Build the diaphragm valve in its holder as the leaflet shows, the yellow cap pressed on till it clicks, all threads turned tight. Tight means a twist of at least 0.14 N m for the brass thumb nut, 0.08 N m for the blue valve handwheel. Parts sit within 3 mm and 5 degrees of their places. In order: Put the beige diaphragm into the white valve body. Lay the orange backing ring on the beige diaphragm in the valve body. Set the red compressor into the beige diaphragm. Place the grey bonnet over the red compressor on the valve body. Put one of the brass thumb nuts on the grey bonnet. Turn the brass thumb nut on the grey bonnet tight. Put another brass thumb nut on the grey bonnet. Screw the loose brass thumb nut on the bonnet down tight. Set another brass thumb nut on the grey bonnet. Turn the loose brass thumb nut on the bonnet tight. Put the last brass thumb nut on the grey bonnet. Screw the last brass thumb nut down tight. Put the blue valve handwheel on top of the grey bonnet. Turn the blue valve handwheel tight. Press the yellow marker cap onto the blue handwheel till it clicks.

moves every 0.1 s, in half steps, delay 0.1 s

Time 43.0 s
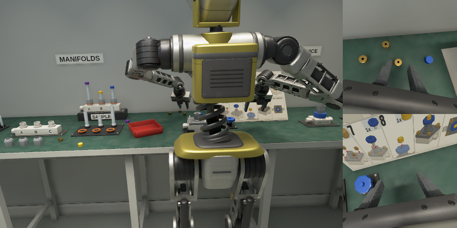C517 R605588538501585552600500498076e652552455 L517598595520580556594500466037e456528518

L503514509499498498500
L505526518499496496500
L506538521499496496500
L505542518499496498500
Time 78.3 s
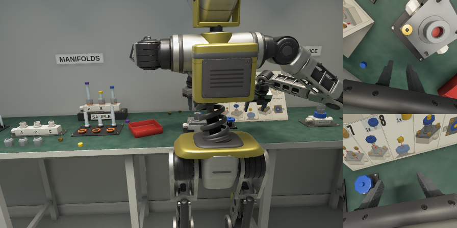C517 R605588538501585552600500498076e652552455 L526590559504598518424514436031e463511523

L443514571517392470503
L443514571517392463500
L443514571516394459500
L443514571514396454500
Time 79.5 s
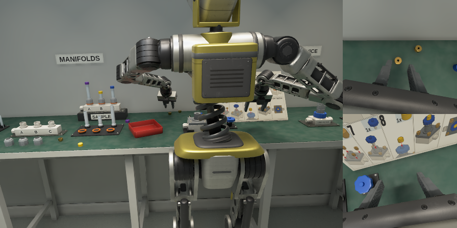C517 R605588538501585552600500498076e652552455 L493598600511581558598502480037e446532513

hold
L500500500500500500500
hold
L502502501
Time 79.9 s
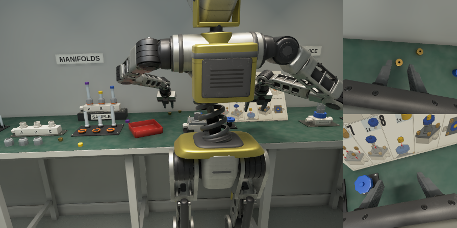C517 R605588538501585552600500498076e652552455 L493598601511580559599499483037e446533512

L503514509500498500500
L505526518501496498500
L504536522499494498500
L502540520
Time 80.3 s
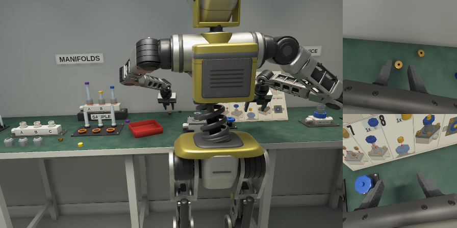C517 R605588538501585552600500498076e652552455 L494602603510580559599498485037e450534513

L503538511
L501532502
L500518500
L500506500501502502477
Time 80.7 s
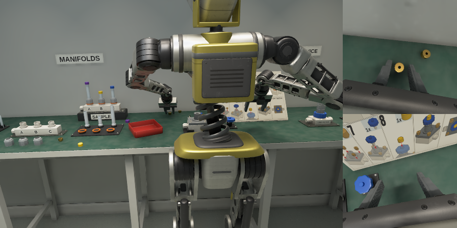C517 R605588538501585552600500498076e652552455 L494609605510580559599498486037e456538514

L500500500501504504500
L500500500501506504500
hold
hold
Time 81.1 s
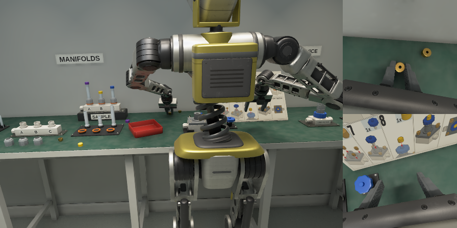C517 R605588538501585552600500498076e652552455 L494610605510580559599501483021e456538514

L501480498500500500504
L503462489500502500500
L515458457498512501500e451474489
L530464421496526501500e434472478
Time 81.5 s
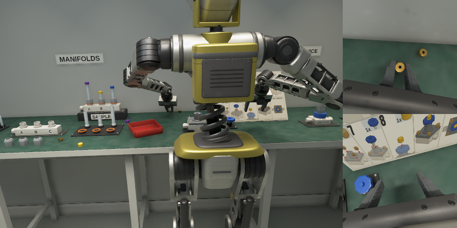C517 R605588538501585552600500498076e652552455 L495605603511580559598501481021e453536514

L536470400494532500500e433476472
L539474391494534500500e440480470
L542476387496536501500e447482469
L543476385498538501500e453484469
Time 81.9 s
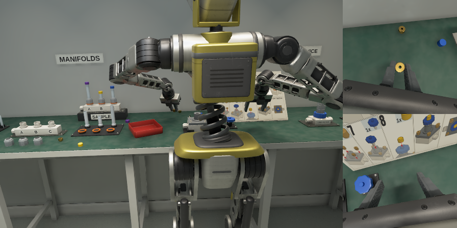C517 R605588538501585552600500498076e652552455 L502598581523582552591501459021e439531508

L542476387498536499500e461484471
L542474387498536499500
L542474387498536499500
L542474387501536498500
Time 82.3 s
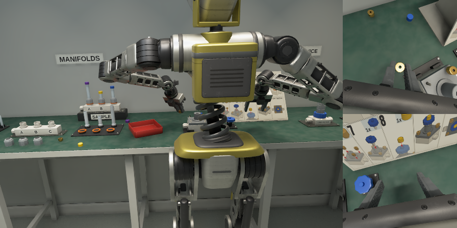C517 R605588538501585552600500498076e652552455 L511592556536583544577501436021e430528502

L542476389501536496500
L540476395501534496500e484494485
L533480412501528496500e490494491
L525484432501522496500e493494494
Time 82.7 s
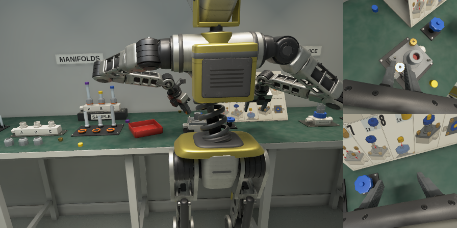C517 R605588538501585552600500498076e652552455 L519587536546581535560500420021e425527497

L515490457501514498500
L509494476501508498500
L505498489
hold
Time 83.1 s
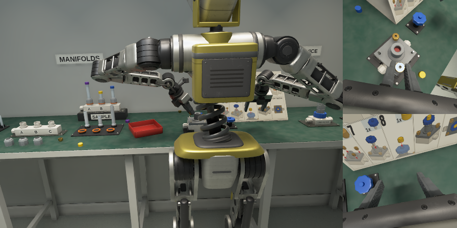C517 R605588538501585552600500498076e652552455 L522585525551580530551500414021e424526496

hold
L499514502
L498530501
L498534501
L498530501
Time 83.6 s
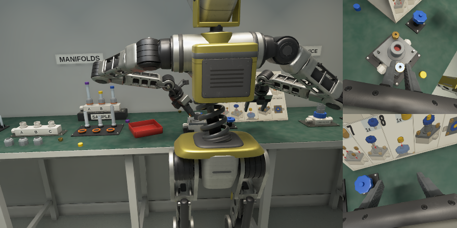C517 R605588538501585552600500498076e652552455 L522587525552580530550500414021e425528496

L500526500
L500520500
L500518500
hold
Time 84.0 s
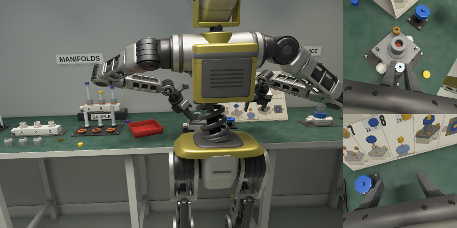C517 R605588537501585552600500498076e652552455 L522593525552580530551500414021e425531495

hold
L499500502500500500510
L500500500500500500507
L500500500
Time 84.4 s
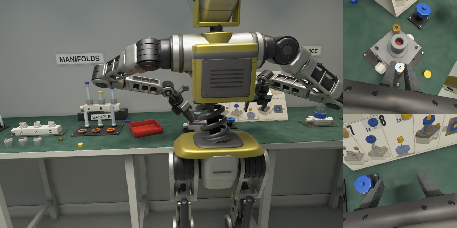C517 R605588538501585552600500498076e652552455 L522594525552580530550499414031e425531495

hold
L500500500499500504500
L502502501489500522500
L501504502478500539500e558474572
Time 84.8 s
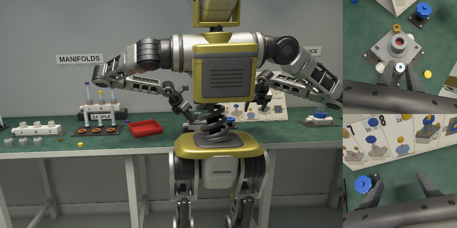C517 R605588538501585552600500498076e652552455 L522594525551581530550500414028e426531495

L500506500471500548500
L496506499469492547500
L495506496464458543500
L495504496463418539500e582502546
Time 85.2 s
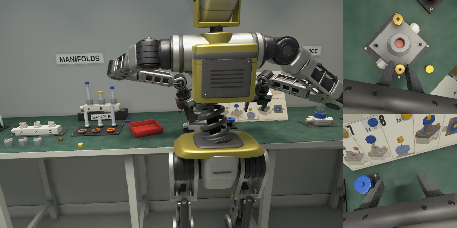C517 R605588538501585552600500498076e652552455 L522596525526595515551500414028e440526510

L499502498476394524500
L500500500491386508500
L498502499500382500500
L498502499502382501500
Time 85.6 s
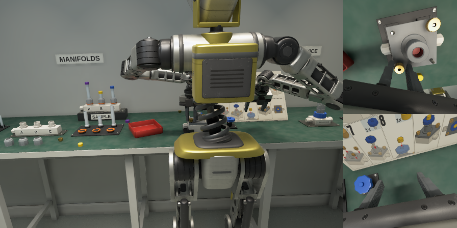C517 R605588538501585552600500498076e652552455 L522596524500600500596500471028e451529516

L500500500500382500500e498520491
L502500501500382500500
L500500500500382500500
L500500500500384500500
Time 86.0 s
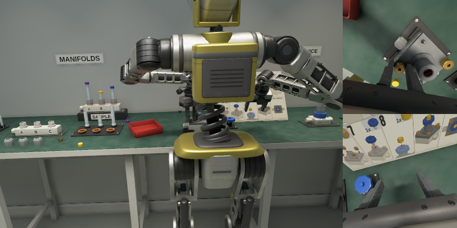C517 R605588538501585552600500498076e652552455 L521596524500600500583500556028e451534514

L500500500500392500500
L500500500502416501486e500514494
L500500500500494500500
L499500502500574500500
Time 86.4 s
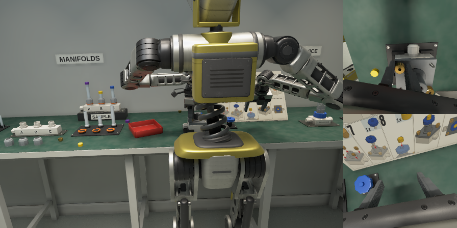C517 R605588538501585552600500498076e652552455 L521596524500600500520500598021e450539512

L500500500500612500500
L500500500500618500500
L500500500500620500504
L500500500500620500500e502468513
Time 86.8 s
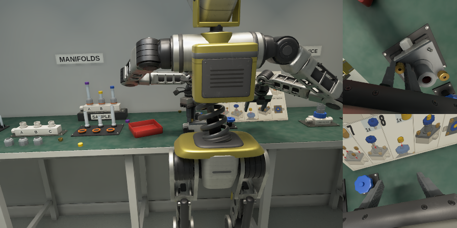C517 R605588538501585552600500498076e652552455 L521596524500600500571500571020e450535513

L500500500500618500500
L500500500500618500500
L500500500500618500500
L500500500500618500500
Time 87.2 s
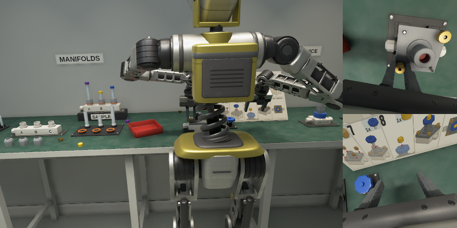C517 R605588538501585552600500498076e652552455 L521596524500600500598500478020e451529516

L500500500500618500500
L500500500500620500500
L500500500500620500500
L499500502500618500500e506474508
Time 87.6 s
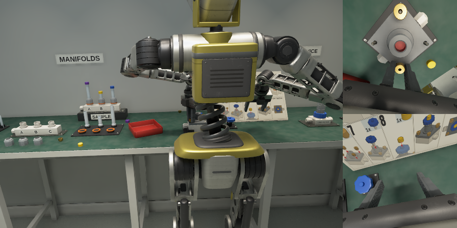C517 R605588538501585552600500498076e652552455 L521596524500600500554500416020e452525517

L499500502500618500500
L499500502499618502500
L499500502500618500500
L499500502500618500500
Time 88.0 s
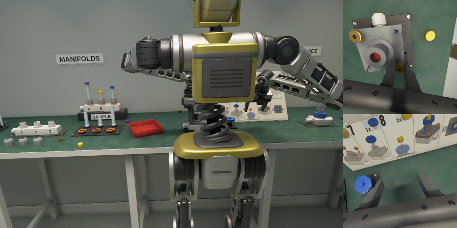C517 R605588538501585552600500498076e652552455 L521596524500600500469500405020e453520519

L499500502500618500500
L499500502500618500500
L499500502500620500500e509480505
L499500502500620500500
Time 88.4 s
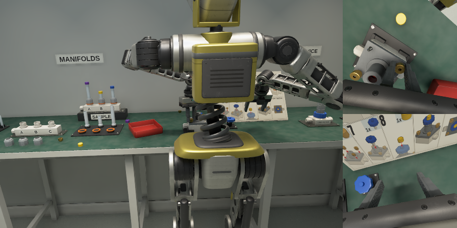C517 R605588538501585552600500498076e652552455 L521596524500600500403500475020e454517519

L499500502500618500500
L499500502500618500500
L499500502500618500500
L499500502500610500500
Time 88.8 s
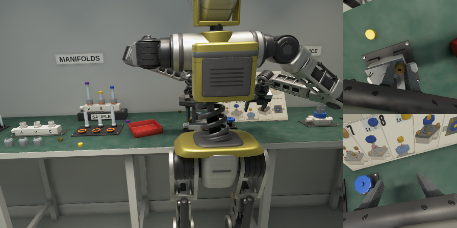C517 R605588538501585552600500498076e652552455 L521596524500600500420500560020e455513520

L499500502500570500500
hold
hold
hold
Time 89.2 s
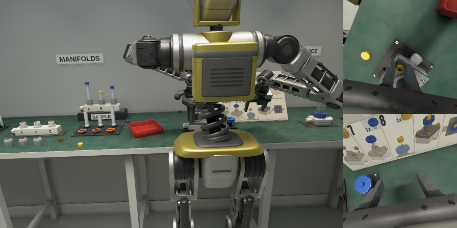C517 R605588538501585552600500498076e652552455 L521596524500600500462500592020e456511521

L499500502500450500510e502500501
L499500502500400500508
L500500500500380500500
L501500498500380500500
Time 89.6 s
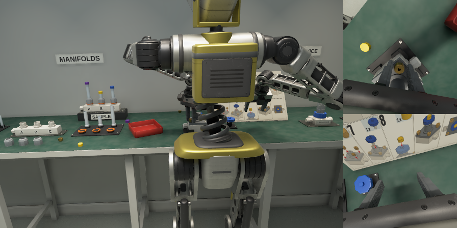C517 R605588538501585552600500498076e652552455 L521597525500600500432500573029e456512521

L501500498500382500500
L500500500500380500500
L500500500500380500500
L500500500500382500500
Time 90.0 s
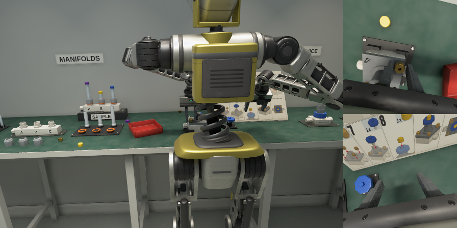C517 R605588538501585552600500498076e652552455 L521596524500600500400500491028e454516520

L499500502502380501500e497512497
L499502502500380500500
L502500501500382500500
L500500500500380500500
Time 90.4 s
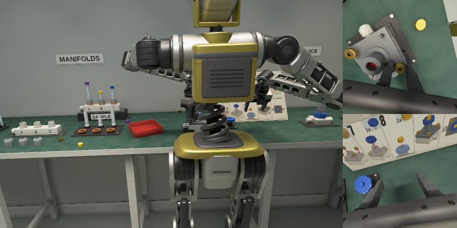C517 R605588538501585552600500498076e652552455 L521596524500600500436500423028e453519519

L500500500500380500500
L500500500500382500500
L500502500502382501500e497516495
L500500500502380501500
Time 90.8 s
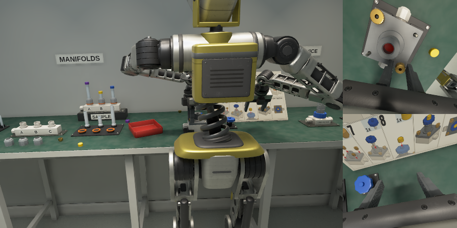C517 R605588538501585552600500498076e652552455 L521596524500600500530500405028e452524517

L501500498500380500500
L500500500500382500500
L499500502500382500500
L500500500500380500500e498518493
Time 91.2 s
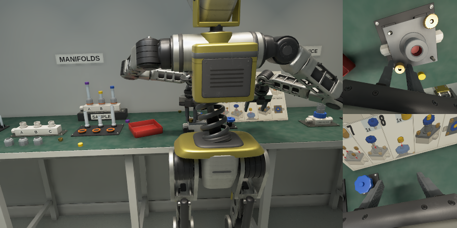C517 R605588538501585552600500498076e652552455 L521596524500600500593500464028e451529516

L500500500500380500500
L500500500500382500500
L500502500500382500500
L500500500500396500485
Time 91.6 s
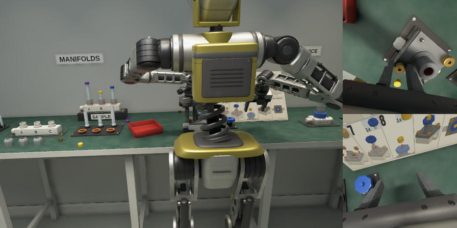C517 R605588538501585552600500498076e652552455 L521596524500600500591500541028e450533514

L500500500500480500500
L500500500500570500500e502482509
L500500500500612500500
L500500500500618500500
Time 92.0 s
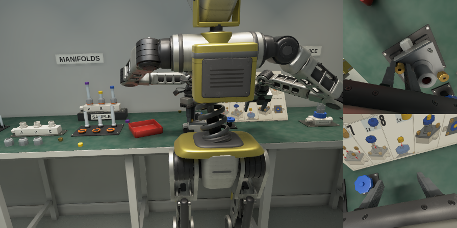C517 R605588538501585552600500498076e652552455 L521596524500600500569500572020e450534513

L500500500500620500500
L500500500500620500504e505470512
L500500500500620500500
L498500499500618500500
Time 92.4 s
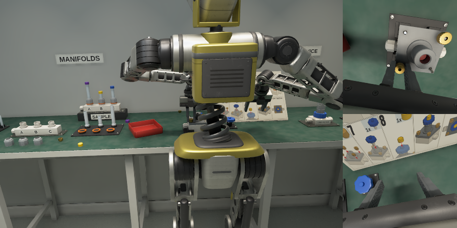C517 R605588538501585552600500498076e652552455 L521596524500600500600500492020e451529516

L498500499500618500500
L498500499500620500500
L498500499500620500500
L498500499500618500500
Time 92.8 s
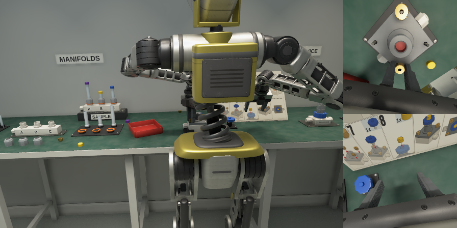C517 R605588538501585552600500498076e652552455 L521596524500600500556500417021e452525517

L500500500500618500500e504474507
L499500502500620500500
L499500502500620500500
L499500502500620500500
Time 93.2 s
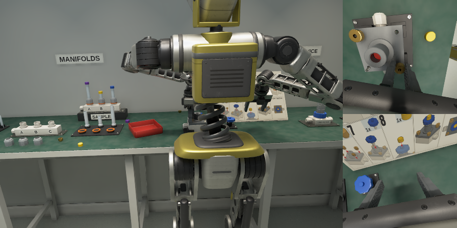C517 R605588538501585552600500498076e652552455 L521597524500600500460500409021e453520519

L499500502500620500500
L499500502500618500500
L499500502500618500500
L499500502500620500500
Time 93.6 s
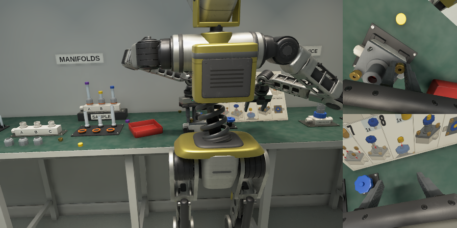C517 R605588538501585552600500498076e652552455 L521597524500600500403500474021e454516520

L501500502500620500500e513480506
L501500502500620500500
L501500502500620500500
L501500502500610500500
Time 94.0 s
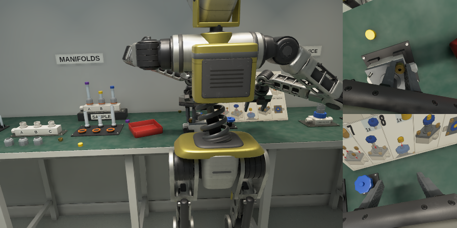C517 R605588538501585552600500498076e652552455 L521597524500600500420500560021e455512520

L501500502500568500500
L501500502500526500500
hold
hold
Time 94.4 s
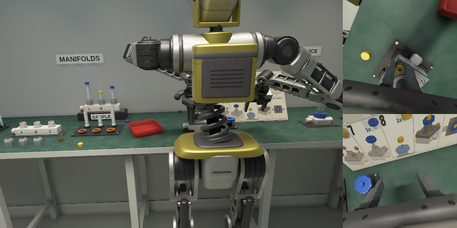C517 R605588538501585552600500498076e652552455 L521597524500600500462500592021e456511521

L501500502502448501510
L501500502502398501507
L501500502501380498500e495512496
L501500498500380500500
